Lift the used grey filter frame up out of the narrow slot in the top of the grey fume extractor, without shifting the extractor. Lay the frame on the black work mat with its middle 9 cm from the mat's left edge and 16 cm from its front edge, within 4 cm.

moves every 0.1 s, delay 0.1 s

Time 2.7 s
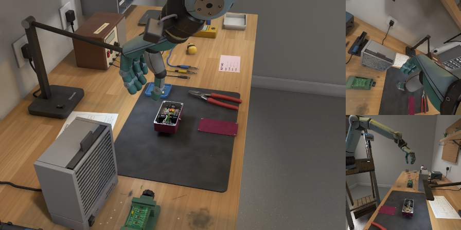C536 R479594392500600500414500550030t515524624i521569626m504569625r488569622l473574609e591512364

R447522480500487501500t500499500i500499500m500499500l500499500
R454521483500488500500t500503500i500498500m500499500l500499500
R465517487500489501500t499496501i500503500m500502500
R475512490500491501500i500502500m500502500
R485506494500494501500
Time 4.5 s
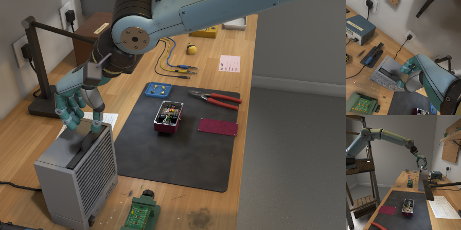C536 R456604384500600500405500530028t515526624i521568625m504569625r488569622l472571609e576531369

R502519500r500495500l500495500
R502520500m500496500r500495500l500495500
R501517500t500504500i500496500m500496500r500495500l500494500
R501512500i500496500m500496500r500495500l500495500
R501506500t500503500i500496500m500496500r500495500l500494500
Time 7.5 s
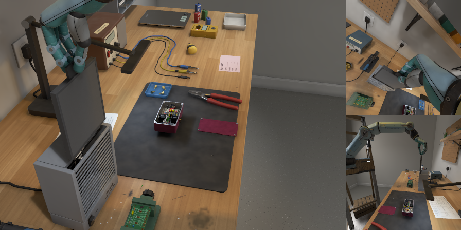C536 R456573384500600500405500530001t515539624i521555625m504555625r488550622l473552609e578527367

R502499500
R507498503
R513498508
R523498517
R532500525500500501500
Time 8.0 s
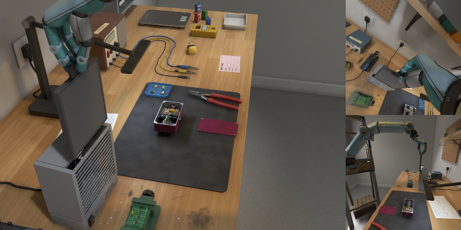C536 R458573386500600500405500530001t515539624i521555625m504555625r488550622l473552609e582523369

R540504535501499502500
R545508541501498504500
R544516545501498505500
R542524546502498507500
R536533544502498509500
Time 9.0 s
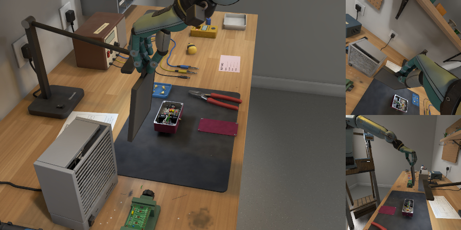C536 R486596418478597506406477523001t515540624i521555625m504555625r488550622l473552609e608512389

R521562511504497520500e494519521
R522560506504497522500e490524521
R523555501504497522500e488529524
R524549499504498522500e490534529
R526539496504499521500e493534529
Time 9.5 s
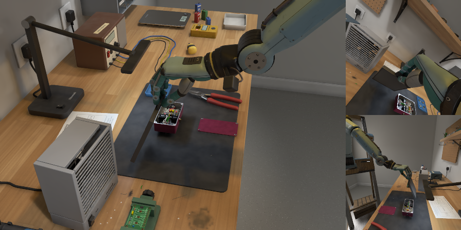C536 R494622422450586510416449517001t515540624i521555625m504555625r488550622l473552609e605523400

R528532495503499520500e496533528
R530529494503500517500e498533527
R531530492502500515500e498535527
R529533492502500511500
R527535493501500508500
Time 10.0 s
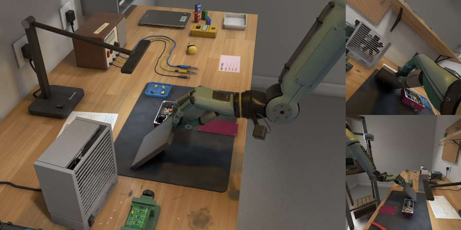C536 R505636420430570514431429513001t515539624i521555625m504555625r488550622l473552609e604536411

R522536494501500505500
R519536496500500504500
R514533496t500511496i499494498
R510530497
R506523497
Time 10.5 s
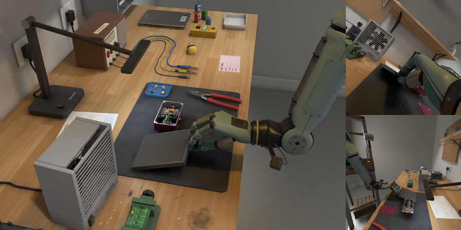C536 R513650418425565514436424513003t515537625i521554625m504555625r488550622l473552609e602551418

R504517498i500496499
R502510499
hold
hold
hold
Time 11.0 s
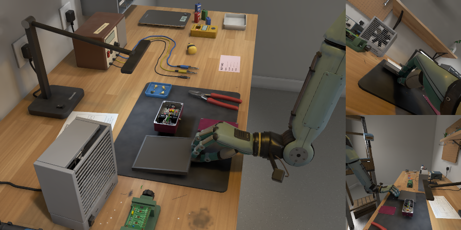C536 R515656417425564514437423512005t515535625i521554625m504556625r488550622l473552609e601555419

R500500499500500499500
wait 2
R500499499500500498500t500508498i500498500m500498500
R500498499499500496500t499500500i500499500m500499500
R499498500498500491500t500499500i500501500m500501500r500501500l500501500
R499497500497500486500
R500496499497500481500t500500499i500502500m500502500r500502500l500502500
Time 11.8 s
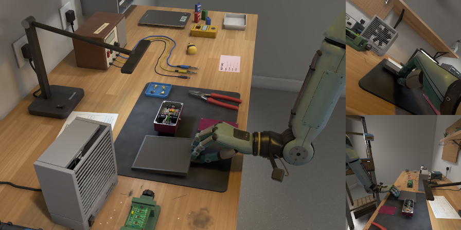C536 R514656417429569514433427513008t514532626i521555625m504556625r488551622l473552609e601551417

R502496499497500479500m500502500r500502500l500502500
R506495497497500479500t500496499i500505499m500506499r500506500l500505500
R510493496497500481500t501494499i500510499m500510500r500511500l500511500
R512482496497500483500t501492499i500513499m500512500r500515500l500515500
R511470497497500486500t500492500i500513501m500511501r500516500l500516500
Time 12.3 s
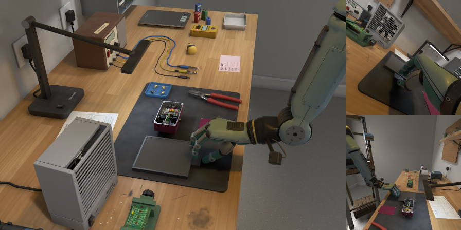C536 R518655416453588509414452517024t515526624i521565624m504567625r488562622l473563609e602535409

R509456497498500489500t500491500i500511501m500510501r500510500l500511500
R507448498499500491500t500493500i500508501r500511500l500511500
R504450498499500494500r500507500
R501458499500500496500i500502500
R500473499
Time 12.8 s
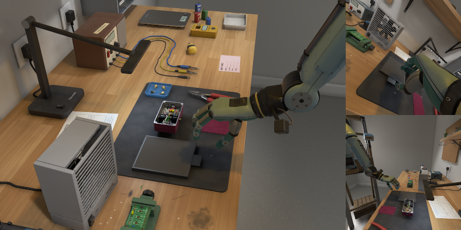C536 R520638416463593507409463518044t515517624i521577626m503576626r488577622l472578610e611517398

R500486499500500499500
hold
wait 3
R500499499
R499499499
hold
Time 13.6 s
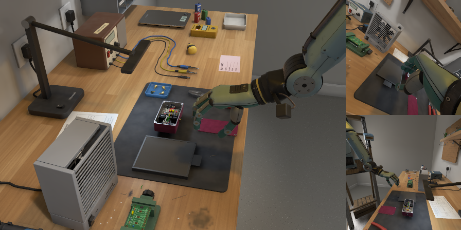C536 R520633416465593507408464518045t515517624i521577626m503576626r487578622l473579610e613515397

R500500499
hold
hold
hold
hold
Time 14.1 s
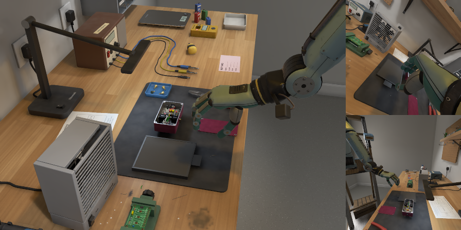C536 R520634416465593507408464518045t515517624i521577626m503576626r487578622l473579610e612515397

hold
hold
hold
hold
hold
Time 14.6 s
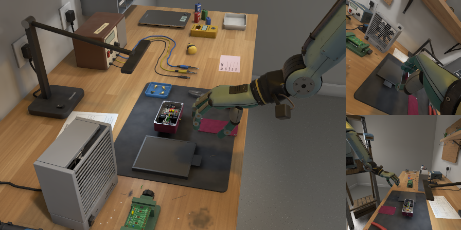C536 R520634416465593507408464518045t515517624i521577626m503576626r487578622l473579610e612515397

done
